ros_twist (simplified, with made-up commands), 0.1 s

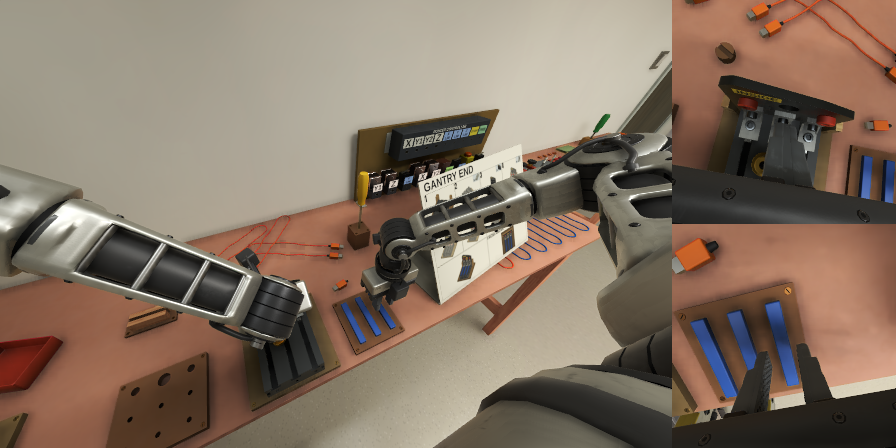R 338 -256 46, 0 0 -100, 0 -100 0, 27. L 386 -21 116, 54 1 -84, 0 -100 -1, 0. Base. Camera 118 -35 535, 70 -31 -64, -41 -91 0

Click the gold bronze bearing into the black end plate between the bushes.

right_twist: {linear: {x: 0.000, y: 0.000, z: 0.000}, angular: {x: 0.00, y: 0.00, z: 0.00}}
right_gripper: {position: 0.027}
left_twist: {linear: {x: -0.019, y: -0.004, z: 0.030}, angular: {x: 0.00, y: 0.00, z: 0.00}}
left_gripper: {position: 0.030}
cmd_vel: {linear: {x: 0.000, y: 0.000}, angular: {z: 0.00}}
